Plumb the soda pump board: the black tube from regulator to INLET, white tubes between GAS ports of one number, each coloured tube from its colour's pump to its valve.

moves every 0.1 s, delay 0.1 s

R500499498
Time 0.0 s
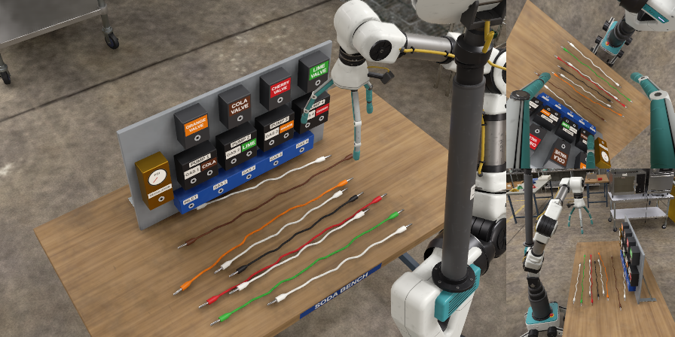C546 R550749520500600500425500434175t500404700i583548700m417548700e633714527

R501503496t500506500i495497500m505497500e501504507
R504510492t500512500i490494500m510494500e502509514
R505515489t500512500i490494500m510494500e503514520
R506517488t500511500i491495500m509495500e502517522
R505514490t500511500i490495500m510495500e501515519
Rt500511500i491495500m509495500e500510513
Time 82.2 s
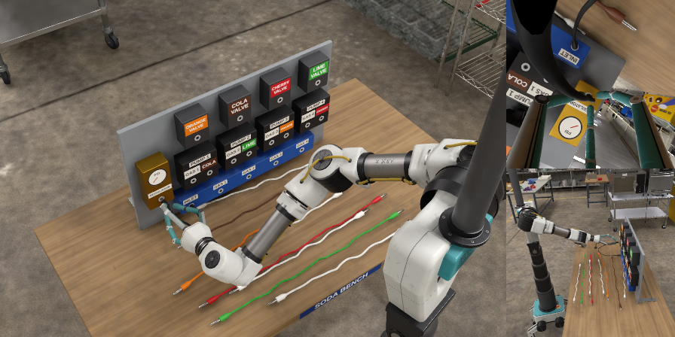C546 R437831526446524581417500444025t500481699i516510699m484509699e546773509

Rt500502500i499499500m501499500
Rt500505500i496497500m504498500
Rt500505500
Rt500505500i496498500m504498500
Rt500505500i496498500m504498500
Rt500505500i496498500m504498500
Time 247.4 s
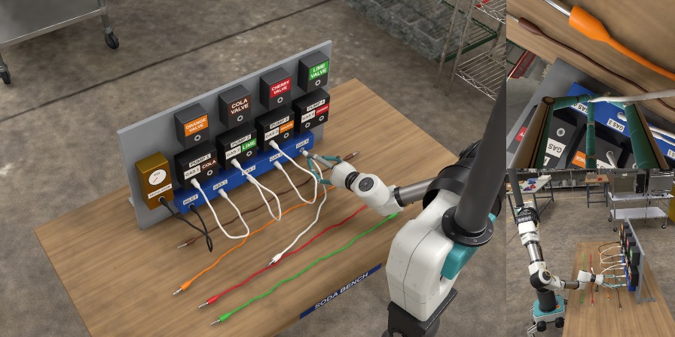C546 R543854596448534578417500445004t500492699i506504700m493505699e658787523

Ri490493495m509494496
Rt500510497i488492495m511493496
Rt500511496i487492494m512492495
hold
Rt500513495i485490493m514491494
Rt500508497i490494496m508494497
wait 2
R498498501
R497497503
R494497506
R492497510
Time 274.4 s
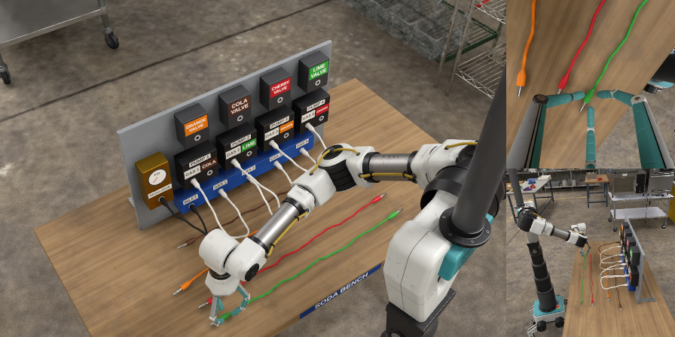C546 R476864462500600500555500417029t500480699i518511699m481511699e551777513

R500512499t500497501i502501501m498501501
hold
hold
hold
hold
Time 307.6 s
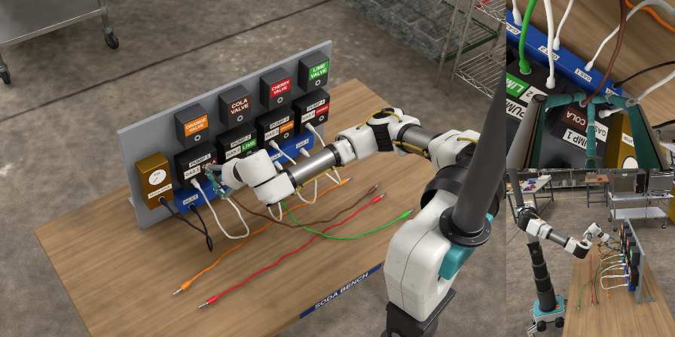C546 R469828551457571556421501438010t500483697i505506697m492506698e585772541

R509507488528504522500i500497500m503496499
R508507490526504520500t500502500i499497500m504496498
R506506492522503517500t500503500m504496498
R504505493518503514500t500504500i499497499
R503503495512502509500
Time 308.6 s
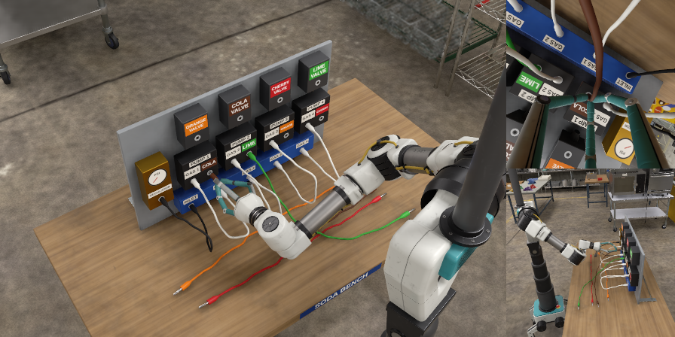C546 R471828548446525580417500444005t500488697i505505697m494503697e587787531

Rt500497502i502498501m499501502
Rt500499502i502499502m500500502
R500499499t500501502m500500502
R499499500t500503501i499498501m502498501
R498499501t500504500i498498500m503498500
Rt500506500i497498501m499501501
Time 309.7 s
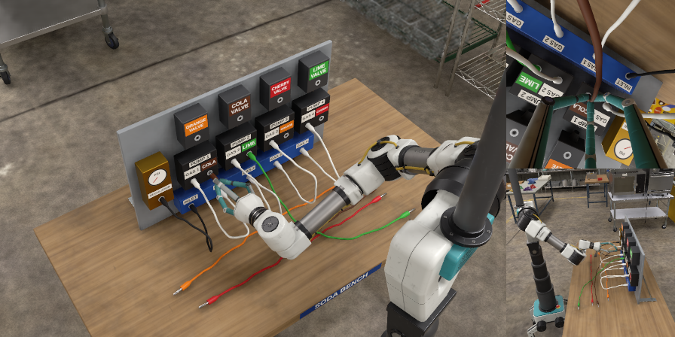C546 R471829548446525580417500444005t500490700i505504701m492504699e586787531

Rt500516494i483489491m517490493
Rt500519493i478486489m521488490
Rt500520492i477485488m522487489
R499498502t500525489i470481483m528483485
R498498503t500526488m529482484
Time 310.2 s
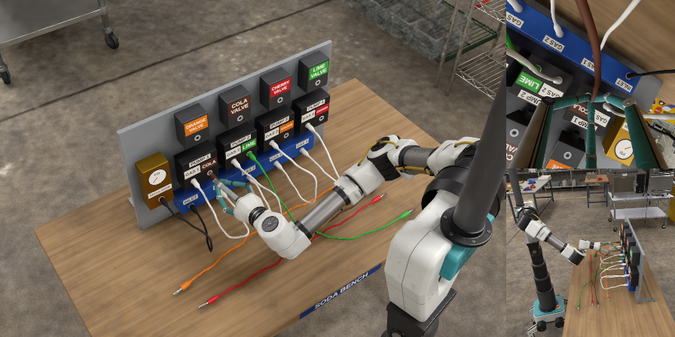C546 R471829548446525580417500444002t500491699i505505700m495505699e586787531

R496498506t500524490i472482484m526483486
R494498509t500519493i478486489m519487491e497494504
R492498513t500513496i485490494m512491495
R489499516t500508497i491493496m507494497
R488499519
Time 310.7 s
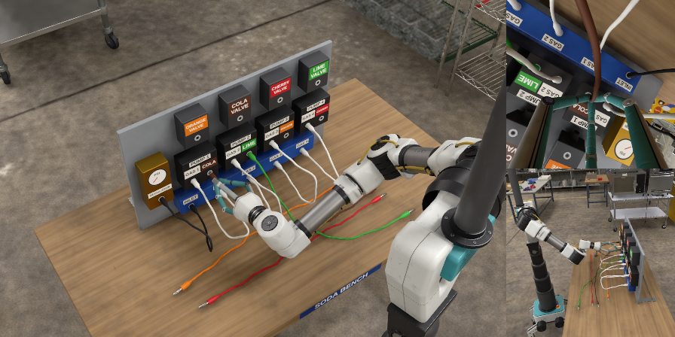C546 R470828549446525580417500444003t500491699i505505700m495505698e586786531

R487499522t500509498i490492496
R488499518t500511497i489492495m509493497
Rt500512497i487491495m511492496
R494499510t500513496i486490494m512491495
R497499507t500514496i485490494m514491495
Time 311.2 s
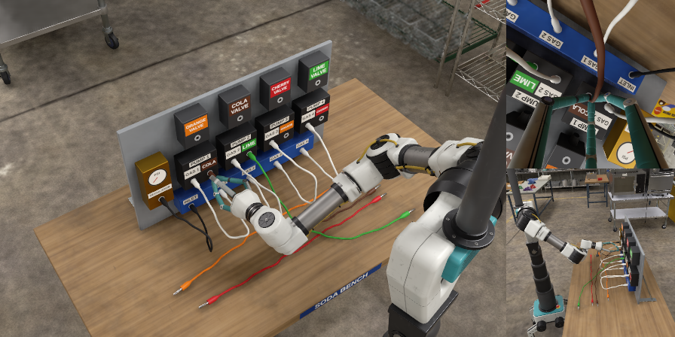C546 R469828551446525580417500444003t500491699i505505699m494505698e585785531

R499499504t500515495i483489493m515490494
R501499501t500516495i482488492m516489493
Rt500517494i481487491m518488492
Rt500518493i479486490m519487491
Rt500519493i478485490m520486491
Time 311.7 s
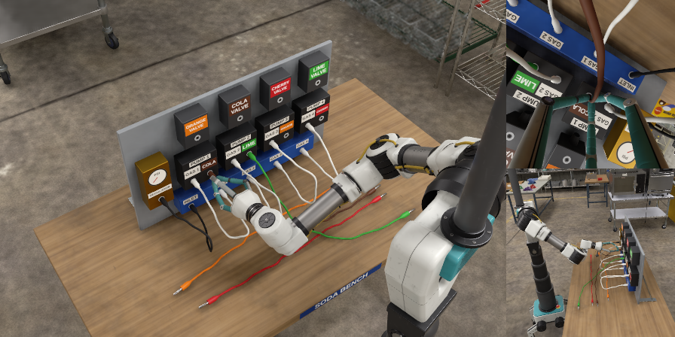C546 R469828551446525580417500444003t500491699i505505699m495505698e586786531

Rt500520493i477485489m521486490
Rt500521492i476484488m523485489
Rt500522491i474483487m524484488
Rt500523491i473482486m525483487
Rt500524490i472481485m526483486e495490506
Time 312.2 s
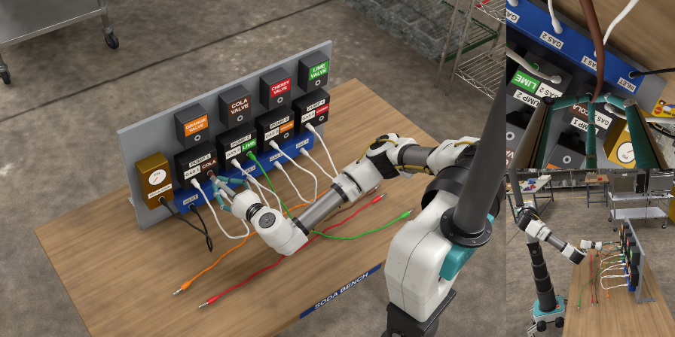C546 R469828551446525580417500444003t500492699i505505699m495505698e586786531

R499499501t500525489i471481484m527482485e487478512
Rt500522491i474483486m524484487e479466516
Rt500521492i476484488m522485489e474459517
Rt500522491i474483487m523484488e471455515
Rt500523491i473482486m525484487e469453512
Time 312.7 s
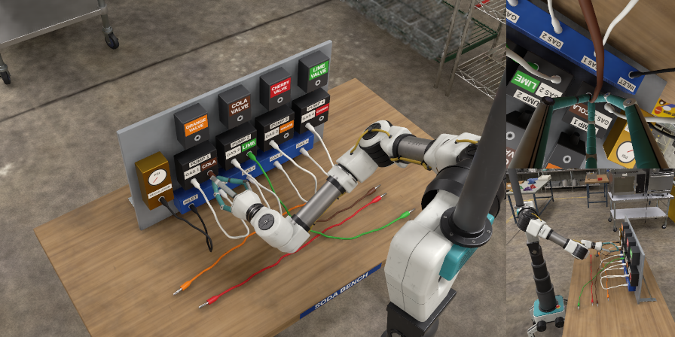C546 R469828551446524580417500444002t500491699i505505699m495505698e581778535

Rt500524490i472482485m526483486e467451508
Rt500525489i471481484m527482485e466451504
Rt500526489i470480483m528482484e463451499
Re463451495
Rt500524490i472482485m526483486e463452491
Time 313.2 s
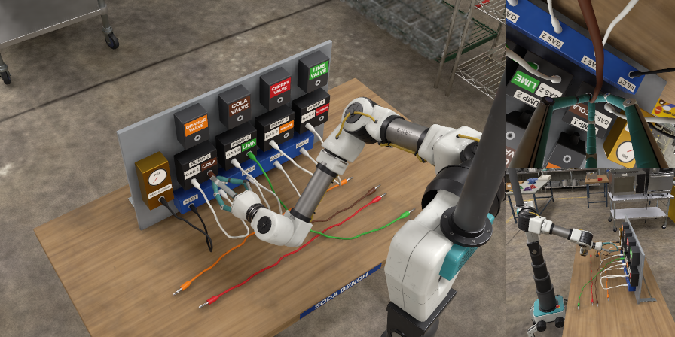C546 R469828551446524580417500444002t500491699i505505699m495505698e568760538

R500499502t500522491i474483487m523484488e469460490
Rt500521492i476484488m522485489
hold
Rt500520492m521486489
Rt500519493i477485489m520486490
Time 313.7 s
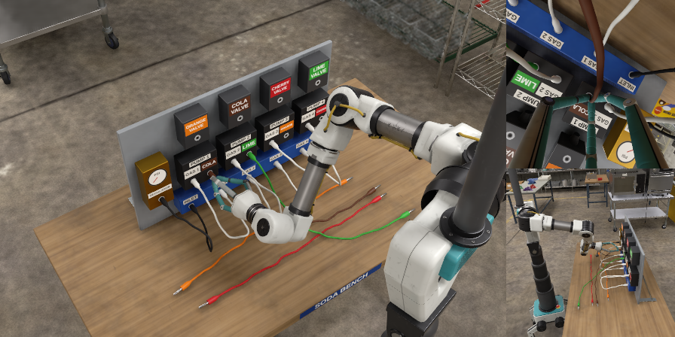C546 R469828551446525580417500444002t500492699i505505699m495505698e557747535

Rt500518493i479486490m519487491
Rt500519492i478485489m520486490
Rt500520493i477485489m521486490
R499499502t500514495i484489492m515489493
R499499503t500498498i500498497m499498498e505504503
Rt500485500i515506500m485506501e507507504
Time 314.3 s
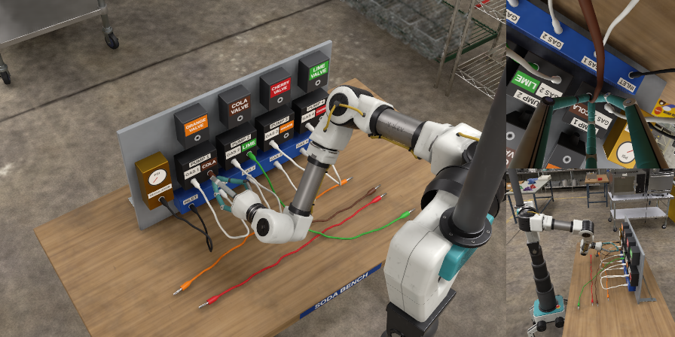C546 R469829551446525580417500444003t500491699i505505699m495505698e557747535

R500498501t500482501i518508501m482508502e510510505
R505497494i517508502m484508502e512512506
R510494485t500496500i506504500m494503500e514515506
R518490474i501501500m499501500e522524508
R527486465e530532509
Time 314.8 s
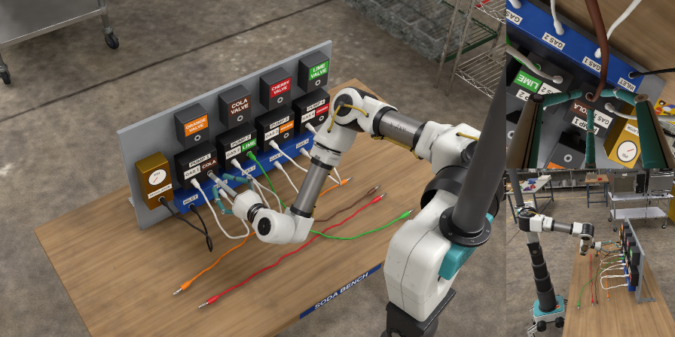C546 R470828550446525580417500444041t500474699i524514699m477513699e560750537

R541484460496504497500e539539510
R554482461490509494500e538533510
R565485470483515490500e537523512
R571490481478519488500e535510515
R572496492475522487500e536502517
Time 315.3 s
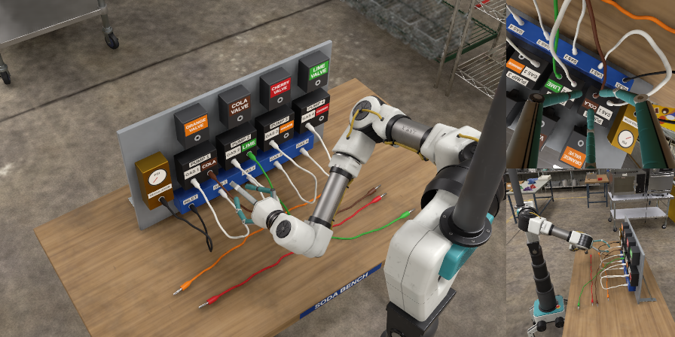C546 R489823536456539581412499453040t500474699i523513699m477513700e574762541

R570501501473523488500e542500518
R567504508472524490500e549499519
R565507513471525492500e556499519
R563508517471525494500e562495519
R562510521471526496500
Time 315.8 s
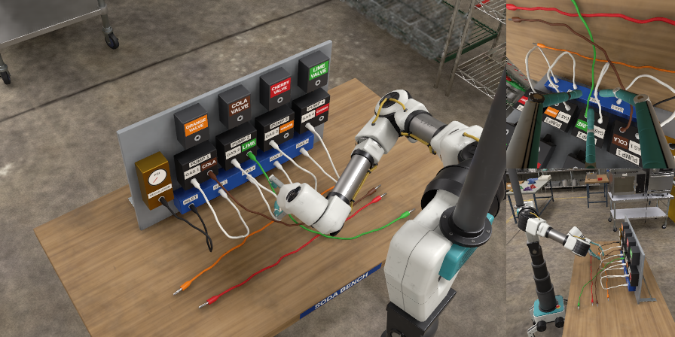C546 R518827536487572568402499483040t500474699i523513699m477513700e591763547

R561510525472527498500e576493514
R562512528472528500500
R564513533474529502500
R566514537475529504500
R567516542478530506500
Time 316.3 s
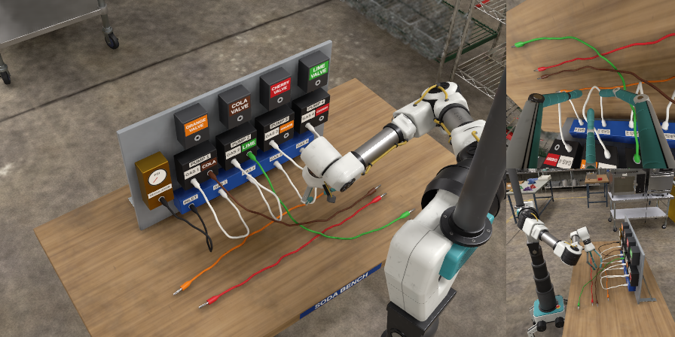C546 R545834545507593537402500520040t500474699i523513699m477513700e620760552

R568518545480530507500
R568520548483529508500
R567522549486528508500
R564526549489525508500
R559529546491522507500
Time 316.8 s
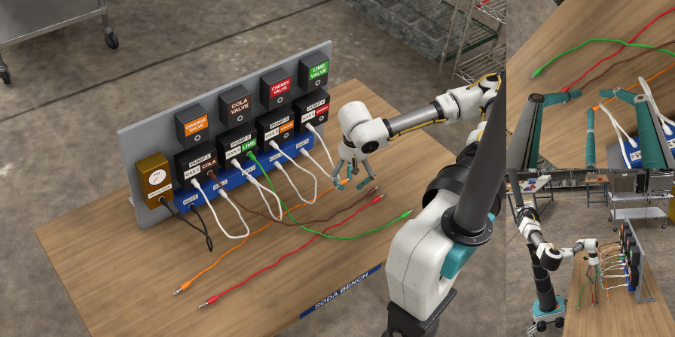C546 R571843560506599509417500556040t500474699i523513699m477513700e653748547

R550532540493517506500
R539534532495513504500
R527531521498508503500
R516527513
R508518506
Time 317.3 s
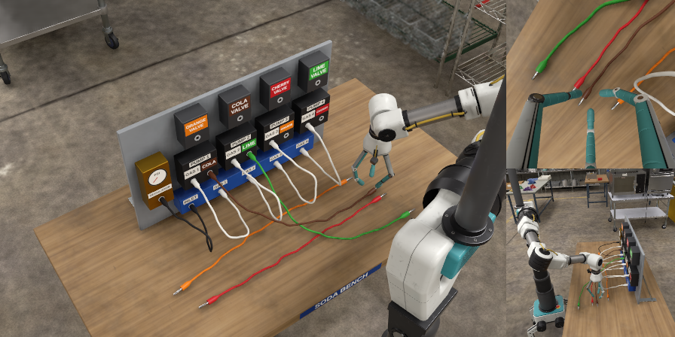C546 R588856573500600500430500572040t500474699i523513699m477513700e665742542

R503510501500501500500
R501503499
hold
hold
R499505499501502500500t500501500i499499500m501499500e496501502
R497512499501505500500t500504500i496498500m504497500
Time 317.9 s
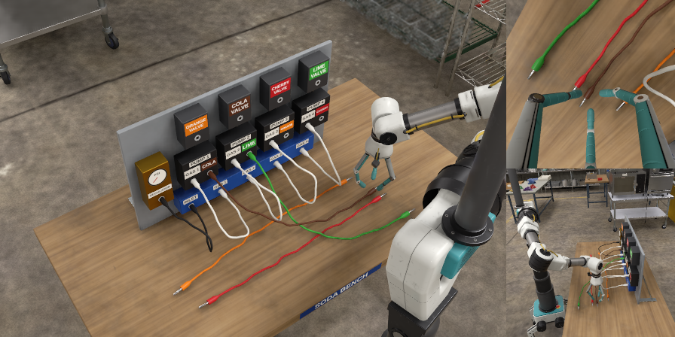C546 R590860574500600500431500573040t500474699i523513699m477513700e665744542

R497517499i496498500m504497500
R499518498500503500500t500504500i496498500m504498500
R500516498i496498499m504498499
R500513498t500511497i486492495m514492495
R500508499t500502499i497498499m503498499
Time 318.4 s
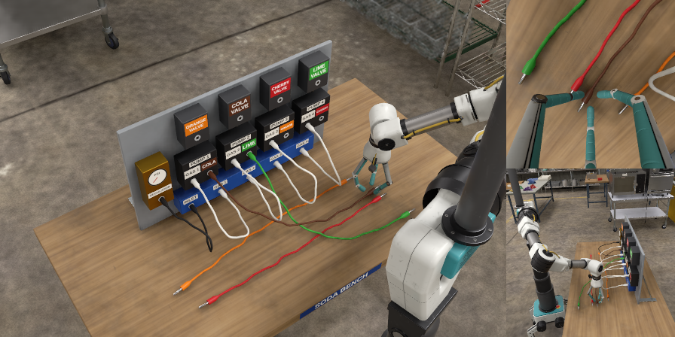C546 R589866574500600500435500576029t500479699i518510699m482510699e662746543

R500504499t500508498i490494497m510494497
Rt500496502i508504503m492504503
Rt500495502m491505503
Rt500495502i509505503m489505503
Rt500499501i502501501m496501501
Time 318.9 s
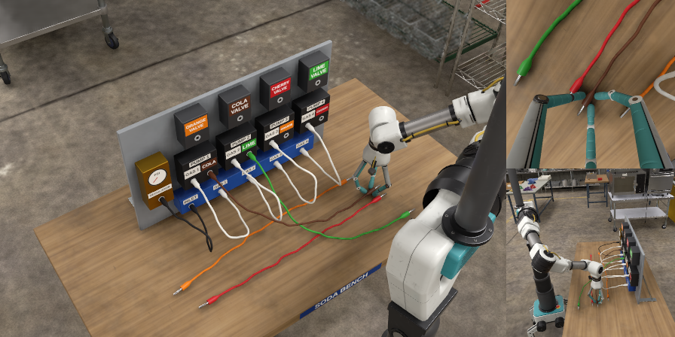C546 R589868574500600500435500576025t500481699i516509699m484510699e662747543

hold
hold
Rm500500501
hold
Rm501500500
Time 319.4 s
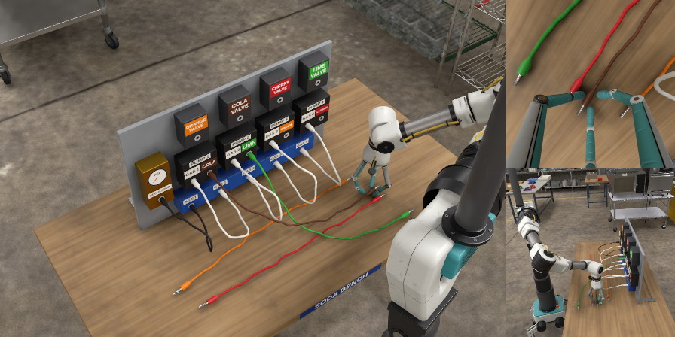C546 R589868574500600500435500576029t500480700i518510700m481511700e662747543

Rm501500500
Rt500502500i499500500m502499500
Rt500507500i495497500m506497500
hold
Rt500507499i495497499m506497499
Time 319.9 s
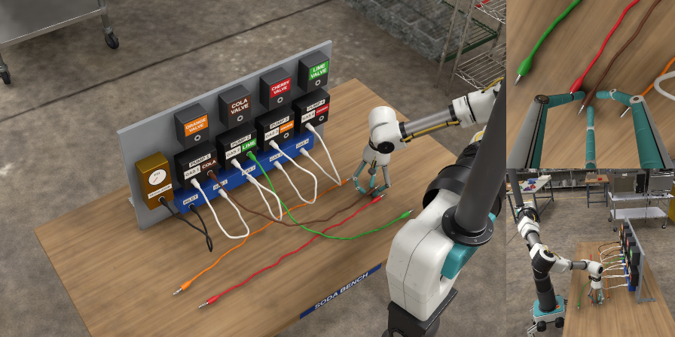C546 R589868574500600500435500576025t500482700i516509700m483510700e662747543

Rt500501499i495497500m501499499
Rt500509497i491495497m509494497
Rt500518494i481488492m519488492
Rt500527489i472483485m528482486
Rt500528488i476480486m522482488
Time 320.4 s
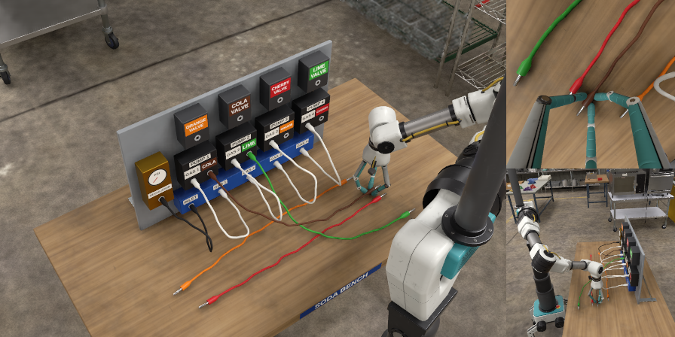C546 R589868574500600500435500576012t500485700i508508699m492507698e662747543

R498493497t500526489i481480488m515482491
R496485494i483479489m514482491
R490473486500499500500i484478489m514481491
R482463476500497500500
R471456465501492499500t500527489i486478490m513481492
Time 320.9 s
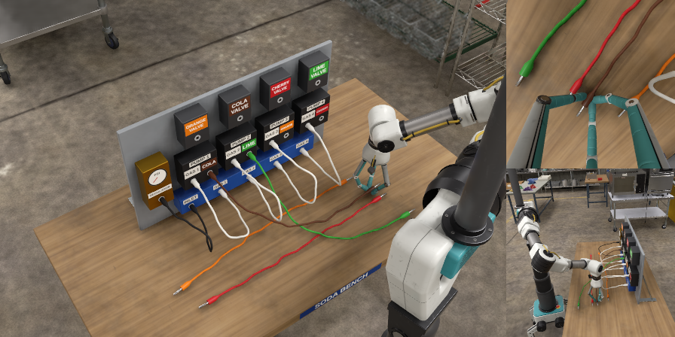C546 R588865573500600500434500576007t500485699i504507697m496506696e662746543

R461451456502486498500
R452448451502479498500i487478490m512481492
R448448448503474497500e472506512
R444448450504470497500i488477491m510481493e463507515
R442448451504467497500
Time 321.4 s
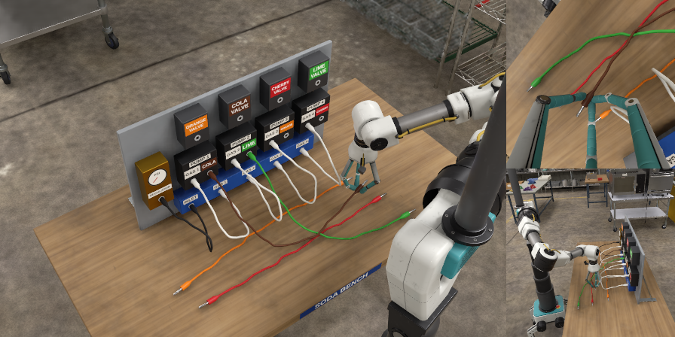C546 R573847558502600503421500561007t500484699i504505696m496505696e658746545

R440448455505464498500
R439447459505462498500t500530488i490477491m508482493
R437446467505461499500
R435444474506460499500i491477492m507481494
R433443484506460500500
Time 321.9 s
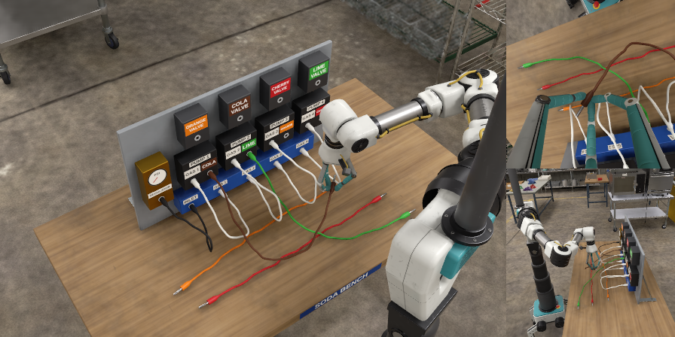C546 R549827542501599510402500517007t500483699i504505696m496504697e637749552

R432443493506461500500e440482508
R432444504505463501500i492477492m506481494
R432446513505465501500
R433451523504467502500
R435456531504471502500
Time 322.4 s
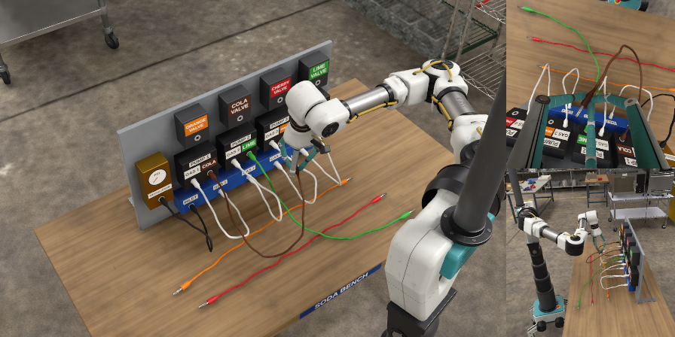C546 R522805542494598517406500466007t500483699i504504697m495504697e613744556

R441465536503476502500
R449476537503481502500
R460486534502487502500i493478493m506480494
R472494528
R482498519
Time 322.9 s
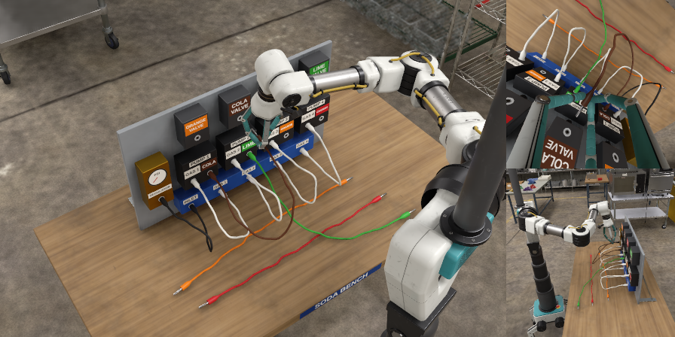C546 R499793556487598517422501438007t500483700i504504697m495504697e598737555

hold
R496499503t500531487
hold
hold
hold
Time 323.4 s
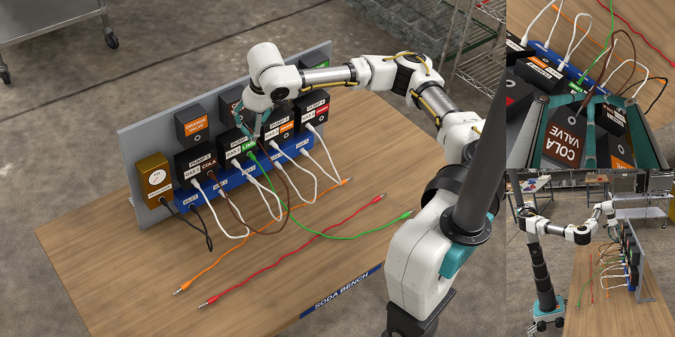C546 R494792562486597517423500436007t500483699i503504697m494504697e595737555

hold
hold
hold
R498499500500503500500
R495499503500505500500t500532486i495479493
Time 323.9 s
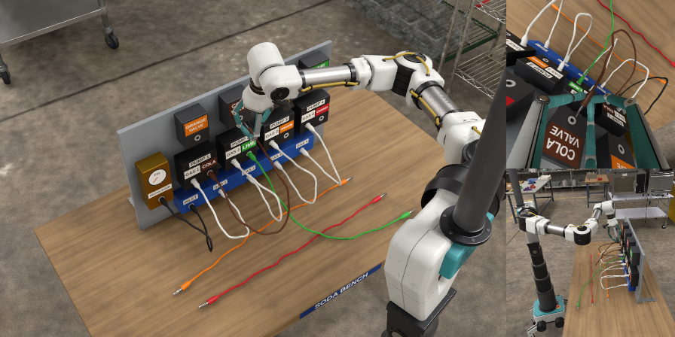C546 R494792562486597517423500436007t500483699i503504697m494504697e595737555

R493499505500505500500e495496499
R493499505e495497499
R494499505
R495499504
R496498504
